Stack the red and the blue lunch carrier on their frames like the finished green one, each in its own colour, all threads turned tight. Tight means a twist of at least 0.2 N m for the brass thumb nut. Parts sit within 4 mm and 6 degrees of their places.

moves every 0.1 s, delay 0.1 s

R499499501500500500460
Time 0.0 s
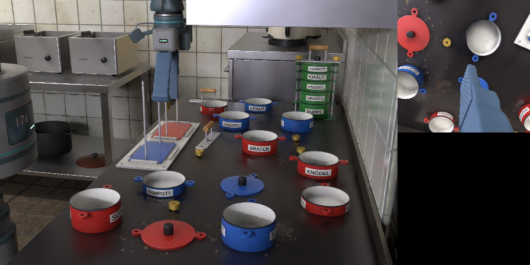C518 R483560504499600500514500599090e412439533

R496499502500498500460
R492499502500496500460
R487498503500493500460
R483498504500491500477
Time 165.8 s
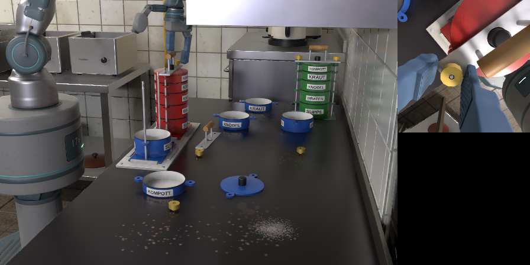C518 R477566643493600496414492449033e398457634

R501499499500485499500
hold
R498498500500504500500
R497498502500525500500
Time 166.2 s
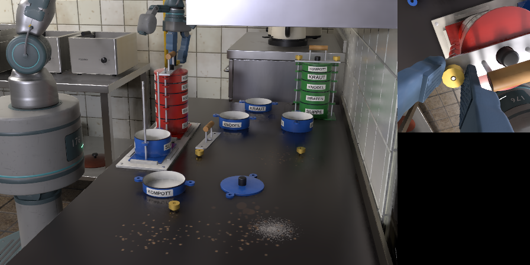C518 R478566642495600495428493431024e398457634

R496498504500548500490
R496498506500560500500
R498498507500562500500
R499498507501562500500
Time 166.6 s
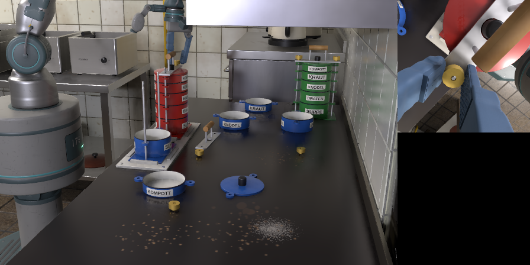C518 R477566644493600498401493490024e398457634

R501498507501562500500
R503498506501562500500
R503498505501559500510
R502498504501538500509
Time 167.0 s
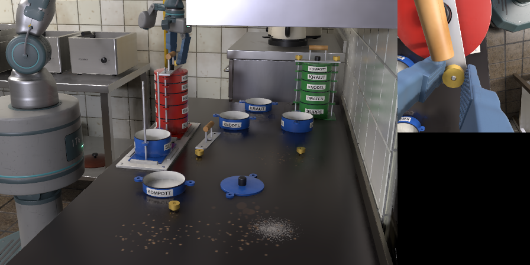C518 R478566647495600504430493571024e398457634

R499498502500515500500
hold
hold
R499499500
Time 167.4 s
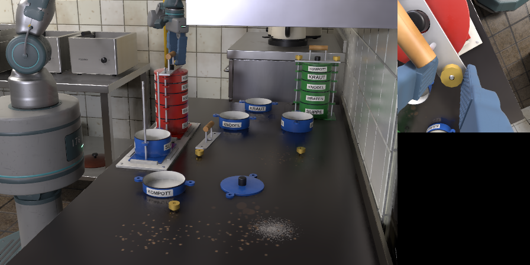C518 R478566648496600505448494585033e398457634

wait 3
R499490500
R500481499500499500512
R507476496499495500500
R517479490497489502500
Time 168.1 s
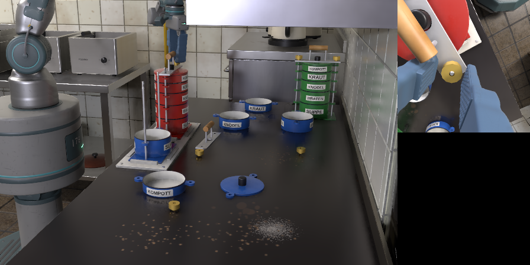C518 R478563648496600505447494585033e396456634

R527491480495480503500
R533502471492473503500
R531511461491469503500
R526515454490468502500
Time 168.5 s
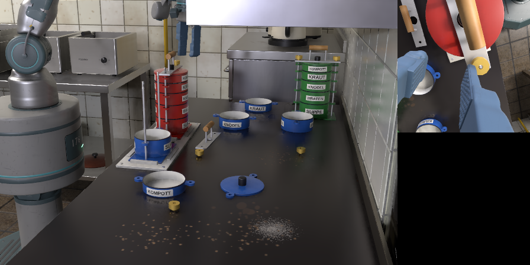C518 R488558640492600497428496569045e405460634

R523517449489468500500
R522516448489468499500
R522517448489467498500
R523519449488467497500
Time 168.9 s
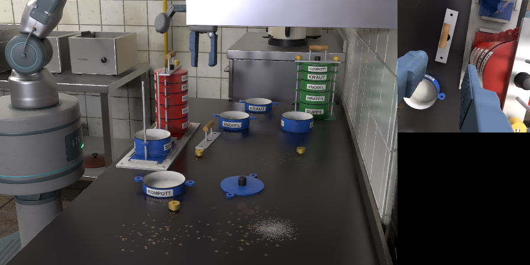C518 R499565621495598480405501530045e414465631

R524524454488468495500
R527530459488470494500
R531536467489473494500
R535540475490476494500
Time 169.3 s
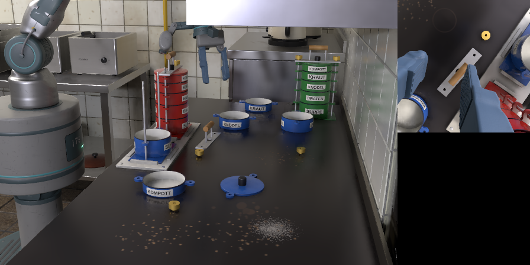C518 R509575602511594467401507485045e419467627

R539539480492480495500
R543536482493482496500
R546532483493484497500
R547531483494485498500
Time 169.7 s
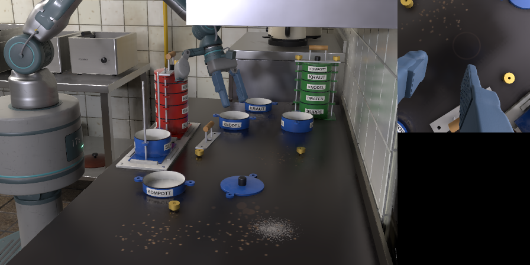C518 R525591592527589462411508456045e431477624

R548529483495485498500
R550528483495485498500
R551525483495486498500
R551522483495486498500
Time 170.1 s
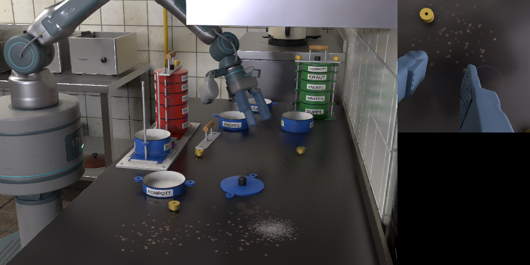C518 R544604585536586463422505437045e444493619

R551517483496487498500
R550513484497488499500
R543508486498490500500
R534504489498491500500
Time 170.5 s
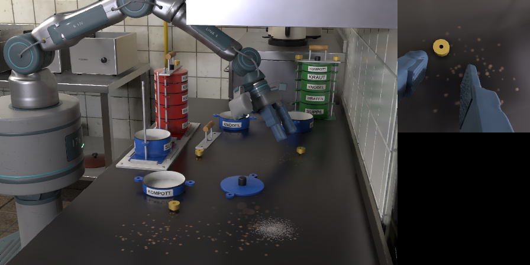C518 R565612577542584465435501424045e455513614

R524500493498494499500
R515500496499496499500
R507499499
hold
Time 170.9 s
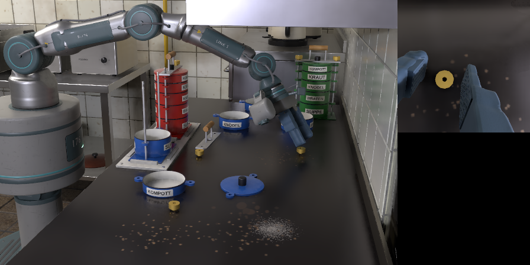C518 R576613574544583467442499418045e459527612

hold
hold
R499499500
hold
R499501500
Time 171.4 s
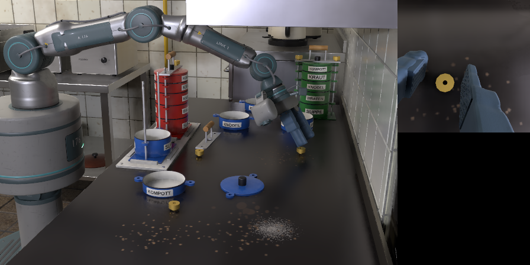C518 R577614574545583468443499418045e459528611

R498506501
R499511502
R500511503
R501508504
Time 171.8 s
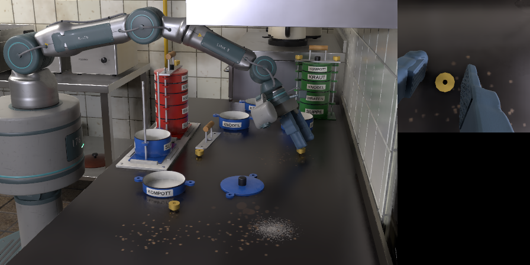C518 R577616574545583468443499418045e460529611

R501505505
R501503504
R500501502
hold
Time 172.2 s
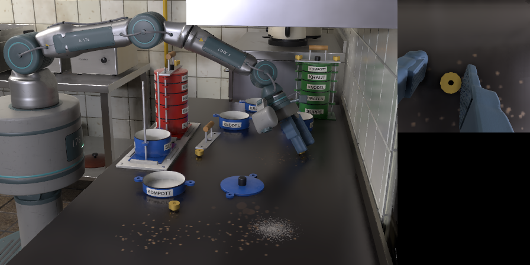C518 R578620575545583468443499418045e461533612

hold
R499498500500500500460
R499498500500500500460
R498499500500500500460
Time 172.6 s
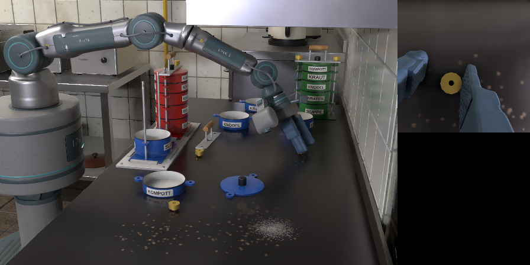C518 R578620575545583468443499418045e461533612

R498498501500500499471
hold
hold
hold
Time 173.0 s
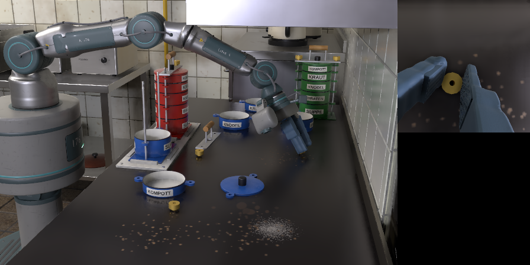C518 R578620575545583468443499418023e461532612

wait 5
R498490501
R497482501500501500500
R493479502
R487484503500502499500
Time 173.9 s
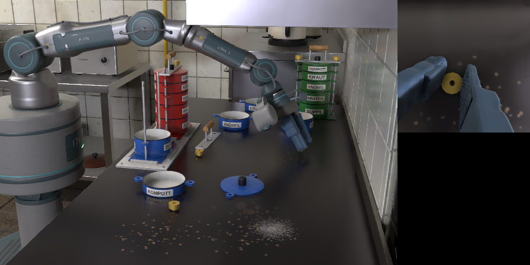C518 R578616575546583467442500418023e460530612

R478487505499505498500
R469487507498507498500
R461486510498508498500
R455484510499510499500
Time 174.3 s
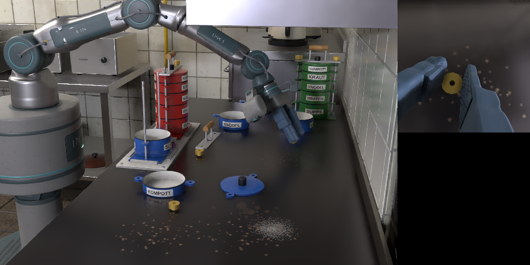C518 R570611577546581464438500422023e456516615

R451479510499511500500
R450475510500512501500
R451471510500513501500
R452469509500513501500
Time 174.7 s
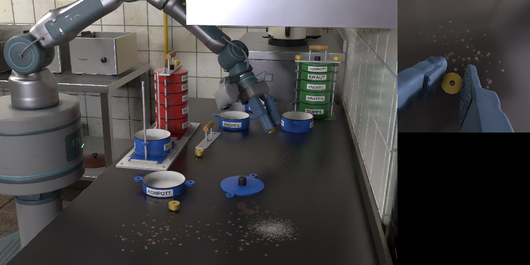C518 R551603582542580456427500431023e447497620

R453468510500513502500
R453467509501513502500
R453467509501513502500
R453467509501513502500
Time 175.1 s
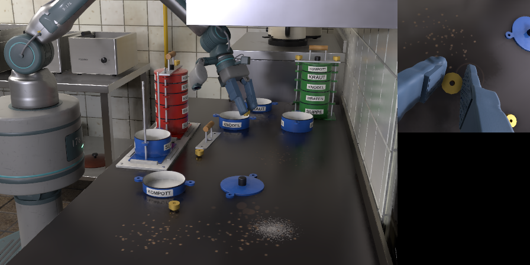C518 R532591586533580450416500445023e435481624

R453468510502513502500
R454467510502513502500
R453467510501513502500
R453468511501513502500
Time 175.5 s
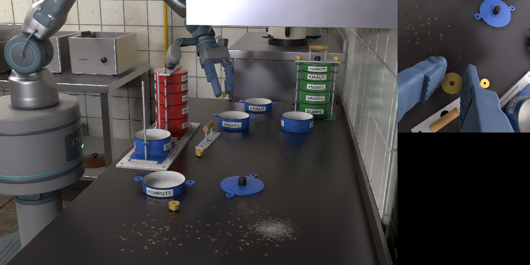C518 R514578590523581447408500460023e422469628

R452471511501513502500
R451472512501512501500
R450474512501512501500
R450476513501512501500
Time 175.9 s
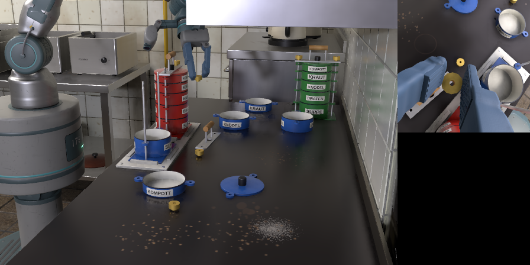C518 R494566595513582444403499477023e407461630

R453481513501511501500
R459484513501510501500
R469488510501507501500
R479492507501505501500
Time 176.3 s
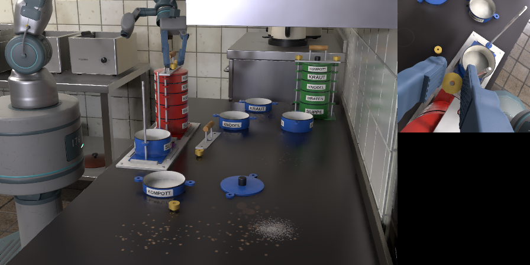C518 R476558600505582443400500491023e392455631

R489496504
R495498502
hold
hold
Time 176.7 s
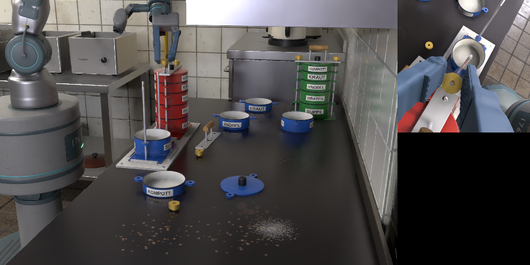C518 R470556602502583444400499495023e388454632

R499499506
R498499513
R498501516
R498503513
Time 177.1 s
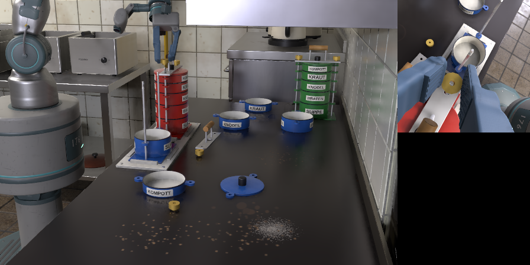C518 R470556606502583444400499495023e388454632

R498505507
R499505502
R499505500
R499504500
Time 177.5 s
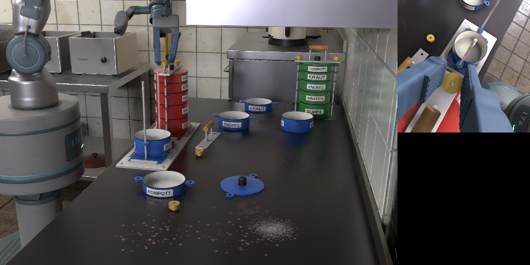C518 R470559608502583444400499495023e389454633

R499503500
R499503500
R499504500
hold
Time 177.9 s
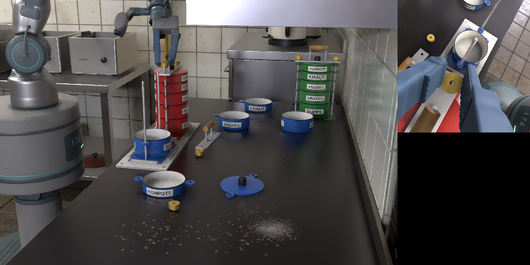C518 R470559608502583444400500495023e390454633

hold
R499498499
R499493498
R498490493
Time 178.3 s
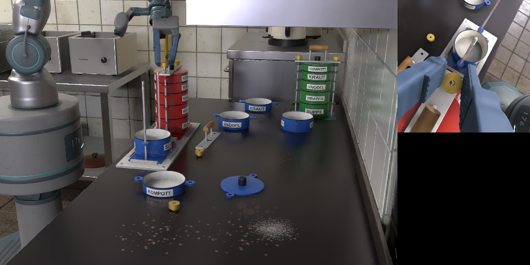C518 R470559608502583444400499495023e390454633

R497490488500499500500
R496493486
R497496487
R498498492
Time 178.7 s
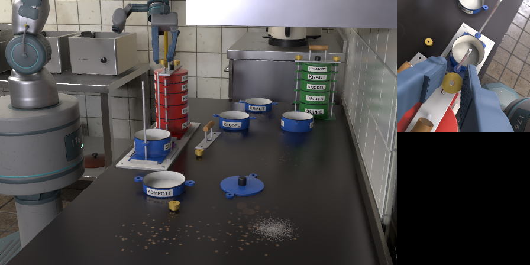C518 R469556604502583444400499494023e387453632

hold
hold
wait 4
R499500499
hold
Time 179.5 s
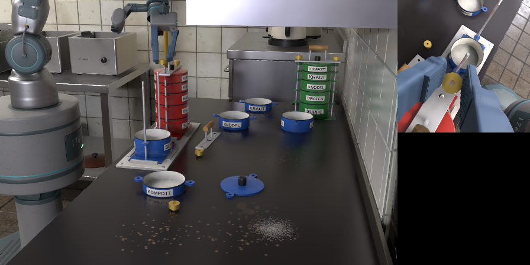C518 R469556603502583444400499494023e387453632

hold
hold
R501499506
R502499512500501499500
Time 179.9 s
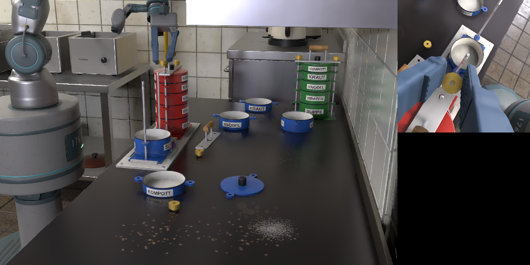C518 R469556602502583444400499495023e387453632

R502502514
R502504512
R501505507
R500505503
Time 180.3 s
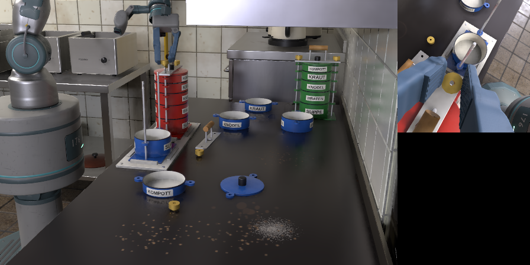C518 R470558608502583444400500495023e389454633

R499505500
R499504499
R499503499
R499503500
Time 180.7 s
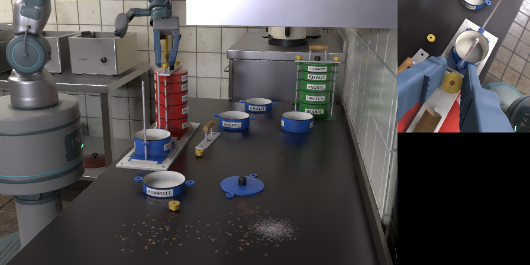C518 R470560608502583444400500495023e390454633

hold
hold
hold
R499501499
R499503499
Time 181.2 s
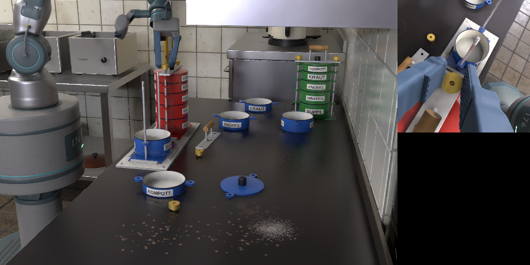C518 R470561608502583444400500495023e391454633

R499504499
R499504500
R499503500
hold
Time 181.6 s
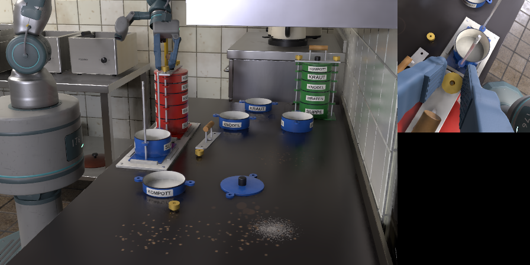C518 R470563608502583444400500495023e392455634

R499501499
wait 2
R498501499500500500511
R497501499
hold
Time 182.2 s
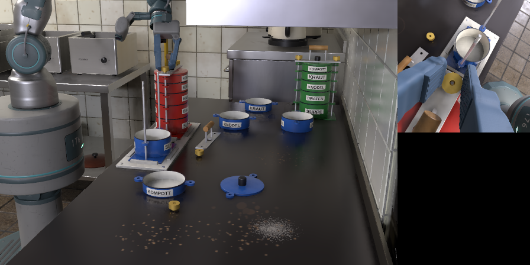C518 R470563608502583444400499495024e392455634

hold
hold
R499499500
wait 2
R500501501511491503500
R500502502521481506500
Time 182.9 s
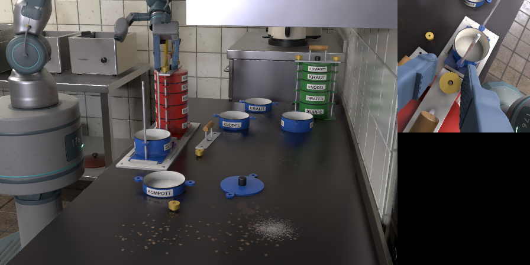C518 R470563608502583444400499495034e392455634

R500501501526476508500
R500501502526476510500
R501502503525476513500
R499502503523477514500
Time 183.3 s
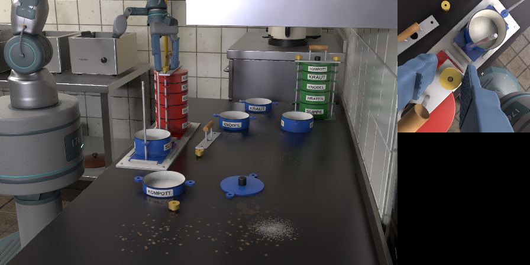C518 R470565609504597474406495466034e387453628

R499501503515485509500
hold
hold
hold
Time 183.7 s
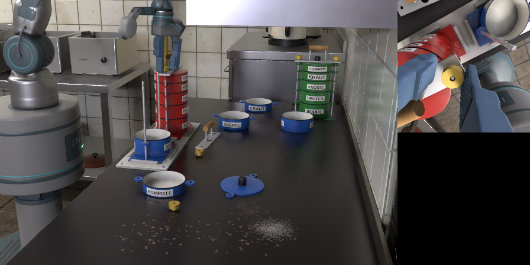C518 R470566610494600497417493445034e392455625

hold
R499500501499500501484
hold
R499499501
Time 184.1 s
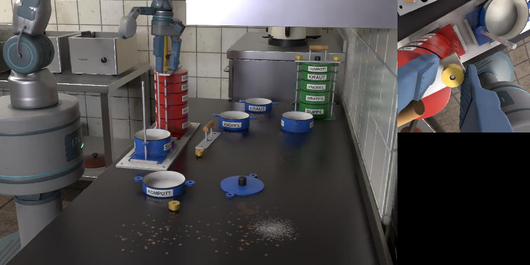C518 R470566610493600496417492445026e392455625

hold
R498499501500504499500
R497499503500524499500
R497499505500547500490
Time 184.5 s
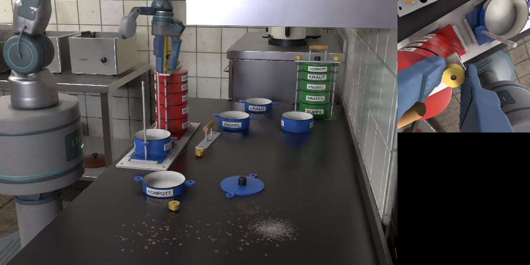C518 R470566610494600496414492449025e392455625

R497499507501560500500
R499498507501562500500
R500498507501562500500
R502498506500562500500
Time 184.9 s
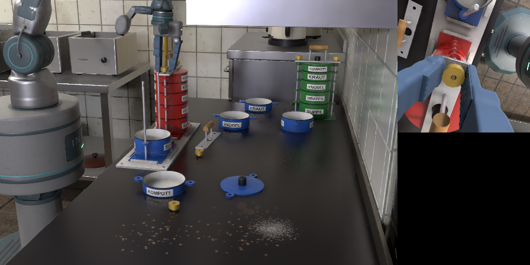C518 R469566613493600501405493530024e392455625

R503498505500563500500
R504498504501559500510
R502498504501538500509
R499498503500511500500
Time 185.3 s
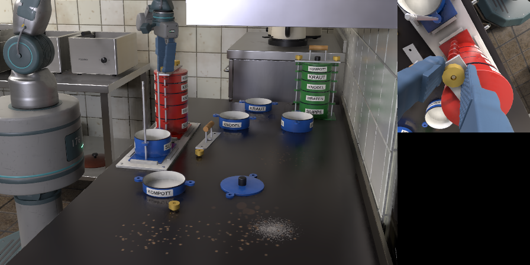C518 R471566615496600505452493587024e392455624

R495498500500477500500
R493499497501452500500
R494499494501439500500
R495499493500437500500
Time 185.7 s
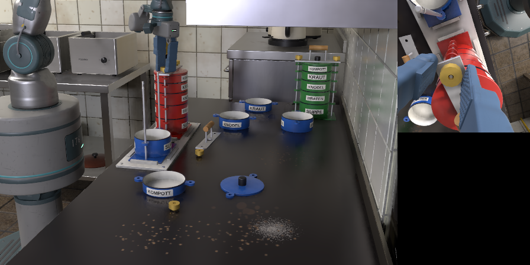C518 R470566615494600505428492568034e392455625

R496499493500437500500
R498499493500438500500
R501499492500438500500
R502499493499442500484
